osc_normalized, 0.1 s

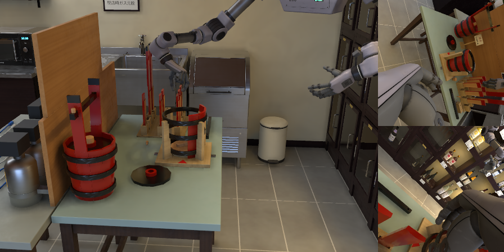R 438 -459 248, 23 11 -97, -45 89 0, 32, tips 15 23 124, 23 71 125, 5 70 125, -11 40 66, -27 37 60. L 278 163 363, -30 -95 -8, -72 17 67, 96, tips 15 12 123, 26 -105 124, 5 -106 125, -16 -106 122, -40 -102 103. Base. Camera 1922 711 795, -75 -56 -37, -60 80 0

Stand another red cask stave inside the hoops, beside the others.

[-0.027, -0.036, -0.015, 0.003, -0.006, 0.041, 0.33, 0.000, 0.000, 0.000, 0.000, 0.000, 0.000, 0.000, 0.000, 0.000, 0.000, 0.000, 0.000, 0.000, 0.000, 0.000, 0.000, 0.000, 0.000, 0.000, 0.000, 0.000, -1.00, 0.000, 0.000, 0.000, 0.000, 0.000, 0.000, 0.000, 0.000, 0.000, 0.000, 0.000, 0.000, 0.000, 0.000, 0.000, 0.000, 0.000, 0.000]
